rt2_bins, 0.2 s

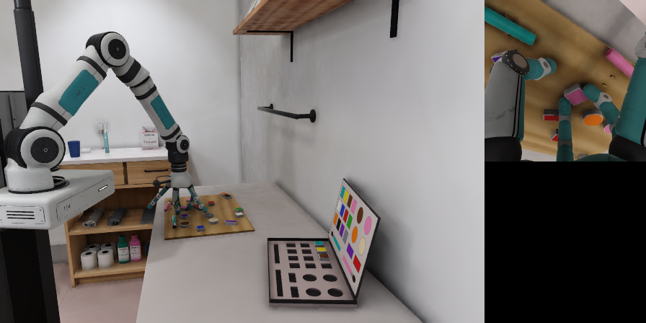R 319 421 25, 0 0 -100, 8 100 0, 49, tips 0 -32 146, 112 -36 130, 20 26 147, -20 26 147, -108 -35 133. Base. Camera 717 -851 474, -12 97 -20, 99 12 -2

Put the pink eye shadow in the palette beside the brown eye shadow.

0 128 128 128 128 128 128 175 128 129 128 125 129 131 128 127 128 129 127 128 130 129 130 128 128 128
